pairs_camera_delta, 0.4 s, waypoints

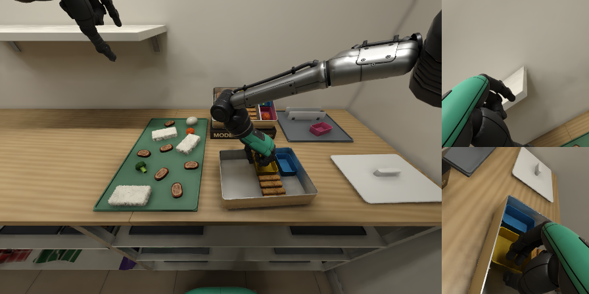R 116 45 484, 0 74 68, 99 9 -10, 14, tips 15 32 125, 24 61 125, 6 62 125, -10 40 66, -21 39 59. L -222 -229 306, 0 22 98, 1 98 -22, 48, tips 15 -4 124, 15 -90 125, 6 -44 74, -10 -40 66, -22 -39 59. Base. Head 0 34. Camera 400, 0 -74 -67

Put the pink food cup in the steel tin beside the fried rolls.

R: position x=-1 y=-29 z=-27 rotation rx=+0.0 ry=+0.0 rz=-0.4 thumb thumb_x=+0 thumb_y=-1 thumb_z=+0 index index_x=+0 index_y=+1 index_z=+0 middle middle_x=+0 middle_y=+1 middle_z=+0 ring ring_x=+0 ring_y=+0 ring_z=+0 little little_x=+0 little_y=+1 little_z=+0 | L: position x=+0 y=+0 z=+0 grip=+1 thumb thumb_x=+0 thumb_y=+0 thumb_z=+0 index index_x=+0 index_y=+0 index_z=+0 middle middle_x=+0 middle_y=+0 middle_z=+0 ring ring_x=+0 ring_y=+0 ring_z=+0 little little_x=+0 little_y=+0 little_z=+0 | base forward=+0 left=+0 turn_left=+0.0 | head pan=+0.1 tilt=-0.1
